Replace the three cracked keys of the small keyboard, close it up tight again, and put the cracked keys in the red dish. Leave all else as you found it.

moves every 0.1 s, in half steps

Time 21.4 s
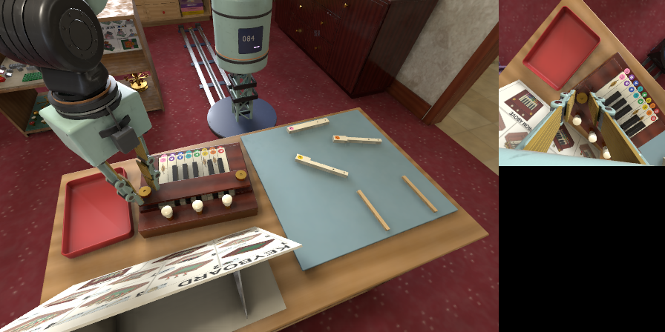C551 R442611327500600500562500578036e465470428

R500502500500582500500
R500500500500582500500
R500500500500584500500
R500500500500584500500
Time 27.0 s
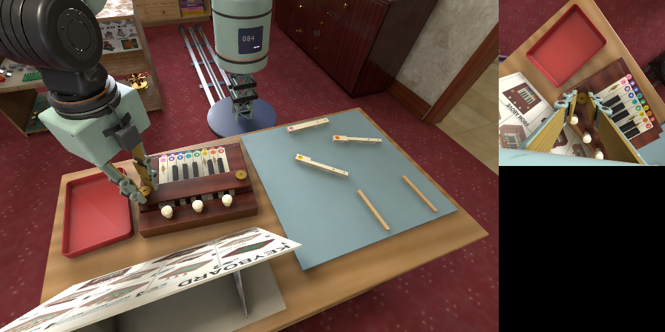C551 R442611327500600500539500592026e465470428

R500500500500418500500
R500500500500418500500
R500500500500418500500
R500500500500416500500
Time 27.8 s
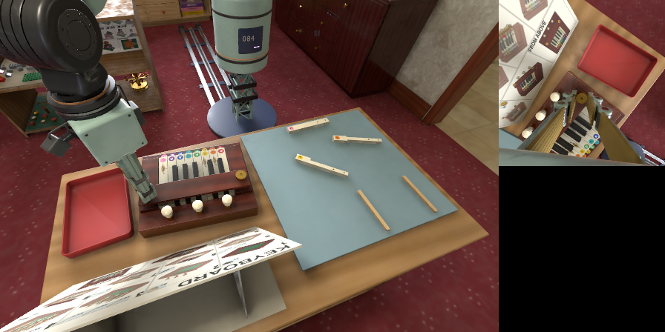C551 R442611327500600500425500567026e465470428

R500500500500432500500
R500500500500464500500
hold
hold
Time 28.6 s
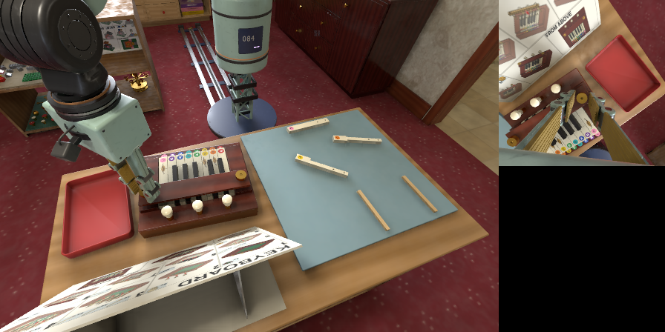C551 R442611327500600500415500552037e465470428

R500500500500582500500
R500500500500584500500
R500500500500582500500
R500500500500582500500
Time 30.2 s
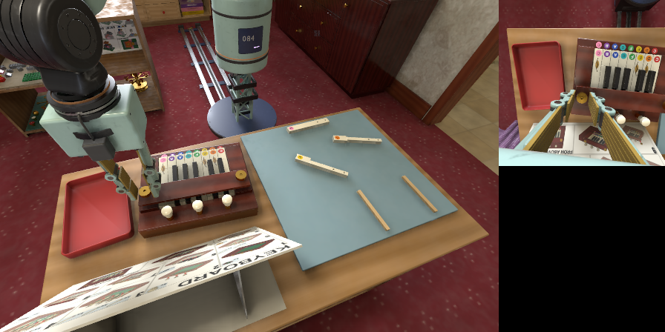C551 R442611327500600500599500512037e465470428

R500498500500582500500
R500498500500582500500
R500500500500582500500
R500500500500582500500
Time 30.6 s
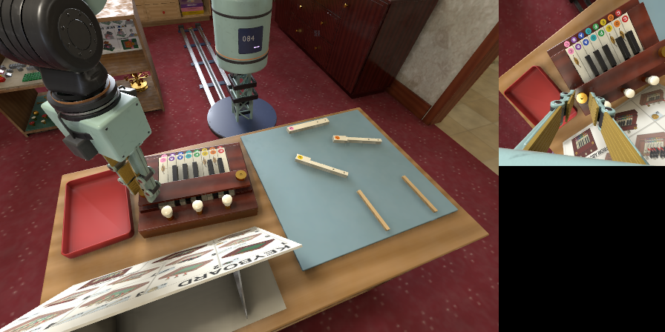C551 R442610327500600500588500452037e465470428

R500500500500582500500
R500502500500582500500
R500502500500582500500
R500500500500582500500
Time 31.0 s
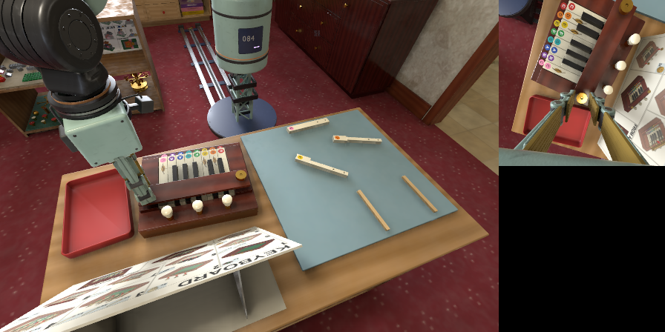C551 R442611327500600500544500410037e465470428

R500498500500582500500
R500500500500582500500
R500500500500582500500
R500500500500584500500
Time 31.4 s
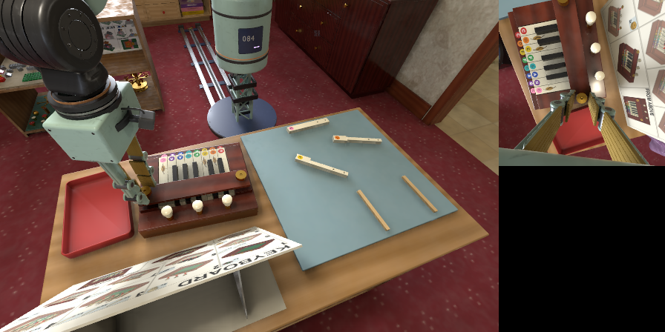C551 R442611327500600500484500401037e465470428

R500500500500582500500
R500500500500582500500
R500500500500582500500
R500500500500582500500
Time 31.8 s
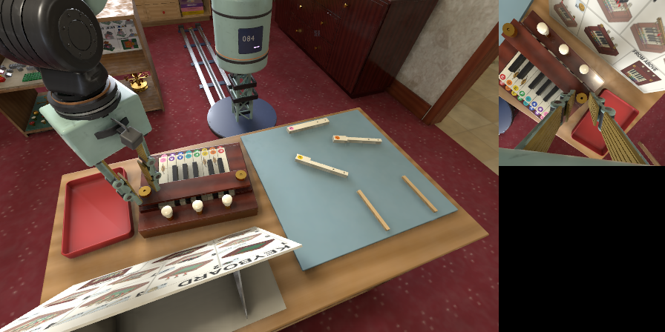C551 R442610327500600500429500429037e465470428

R500500500500582500500
R500500500500582500500
R500500500500582500500
R500500500500572500480
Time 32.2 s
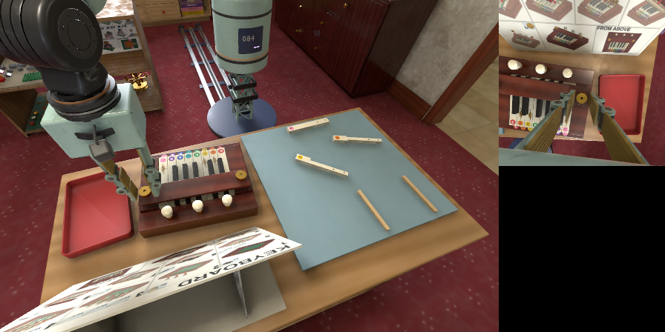C551 R442610327500600500401500483037e465470428

R500500500500538500500
R500500500500496500500
R500500500500456500500
R500500500500428500500
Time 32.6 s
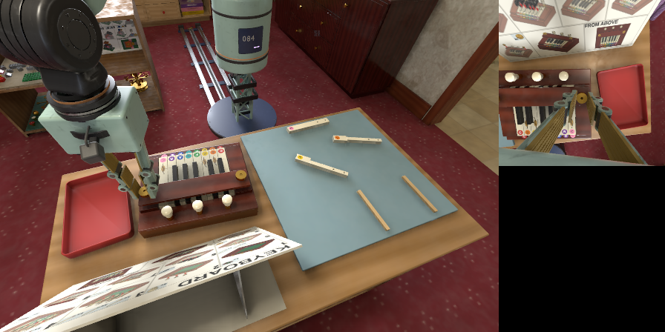C551 R442610327500600500401500486026e465470428

R500500500500416500500
R500500500500416500500
R500500500500418500500
R500500500500418500500
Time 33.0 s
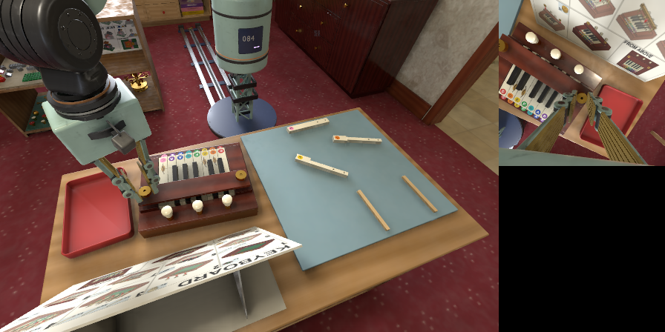C551 R442610327500600500427500431026e465470428

R500500500500418500500
R500500500500416500500
R500500500500416500500
R500500500500418500500
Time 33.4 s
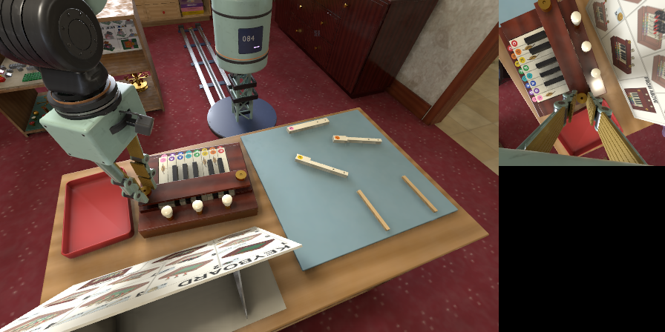C551 R442610327500600500481500402026e465470428

R500500500500418500500
R500500500500418500500
R500500500500418500500
R500500500500418500500
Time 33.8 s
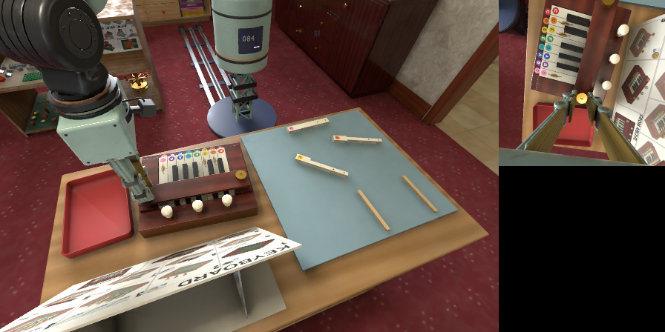C551 R442610327500600500541500409026e465470428

R500500500500418500500
R500500500500416500500
R500500500500416500500
R500500500500418500500
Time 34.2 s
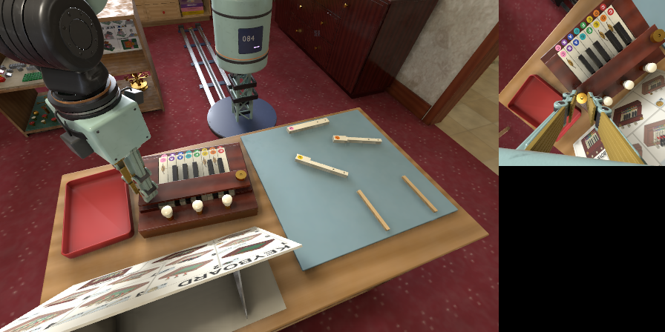C551 R442610327500600500587500450026e465469428

R500500500500418500500
R500500500500418500500
R500500500500416500500
R500500500500418500500
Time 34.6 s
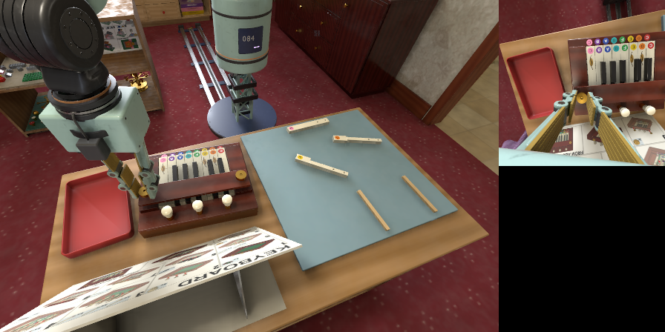C551 R442610327500600500600500509026e465469428

R500500500500418500500
R500500500500418500500
R500500500500416500500
R500500500500416500500
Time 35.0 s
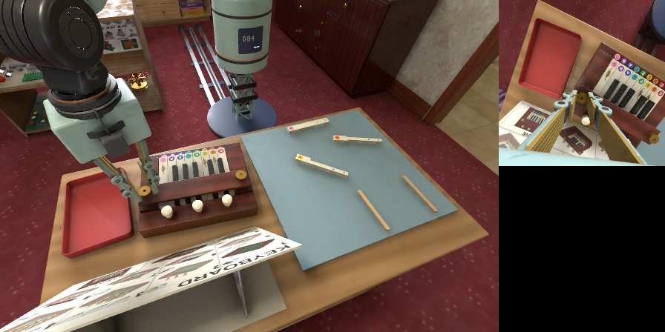C551 R442610327500600500576500565026e465469428

R500500500500418500500
R500500500500418500500
R500500500500418500500
R500500500500418500500
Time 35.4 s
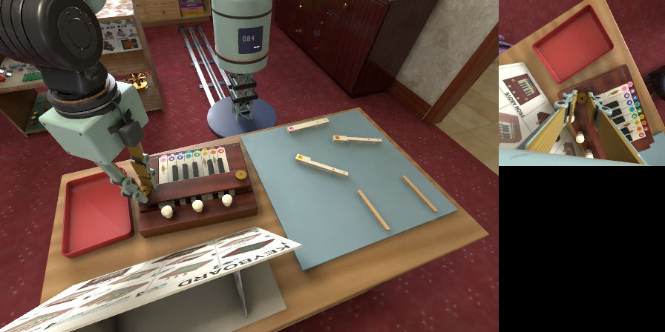C551 R442610327500600500524500597026e465469428

R500500500500418500500
R500500500500418500500
R500500500500418500500
R500500500500416500500
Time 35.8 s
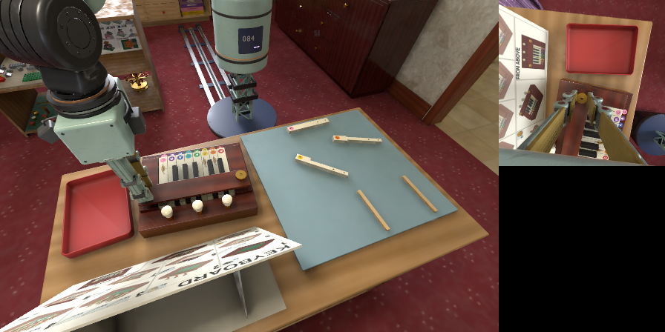C551 R442610327500600500463500593026e465469428

R500500500500416502500
R500500500500418500500
R500500500500418500500
R500500500500434500500
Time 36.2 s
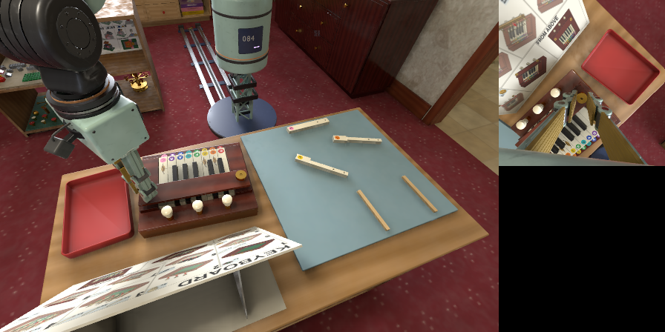C551 R442610327500600500416500554026e465469428

R500500500500466502500
R500500500500490500500
hold
hold
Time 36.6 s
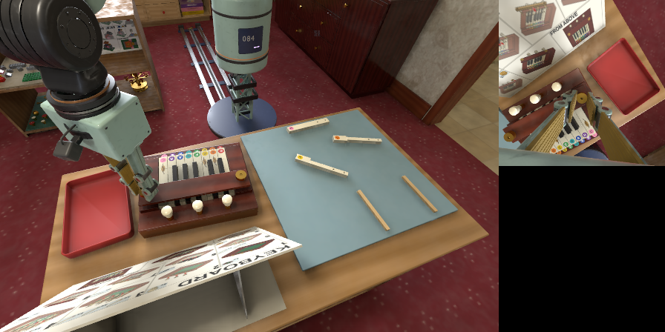C551 R442610327500600500409500541026e465469428

R500500500500504500510
R500500500500512500500
R500500500500540500500
R500500500500566500500
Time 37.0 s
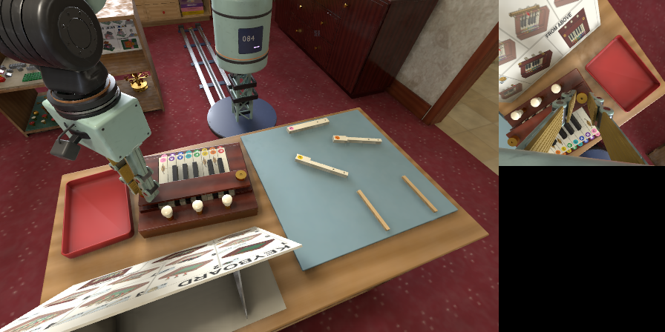C551 R442610327500600500415500552036e465469428

R500500500500580500500
R500500500500582500500
R500500500500582500500
R500500500500582500500
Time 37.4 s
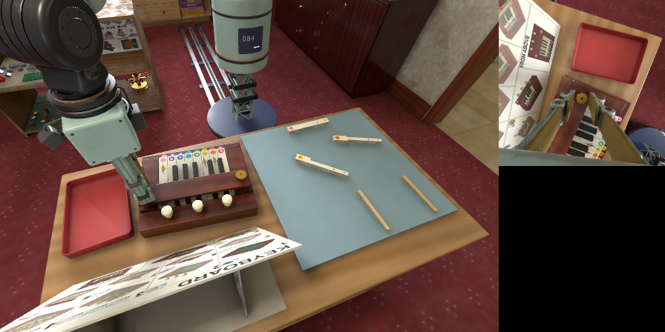C551 R442610327500600500460500591036e465469428

R500500500500582500500
R500500500500582500500
R500500500500582500500
R500500500500582500500
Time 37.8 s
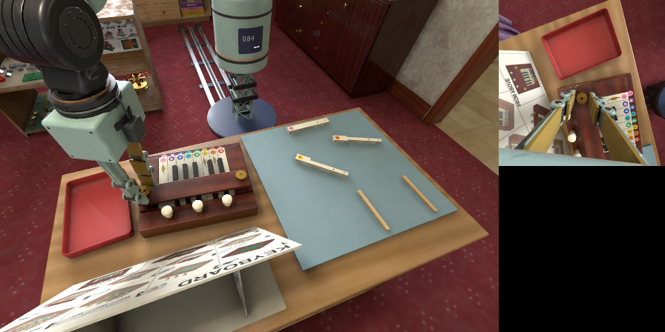C551 R442610327500600500520500598036e465469428

R500500500500582500500
R500500500500582500500
R500500500500582500500
R500500500500582498500
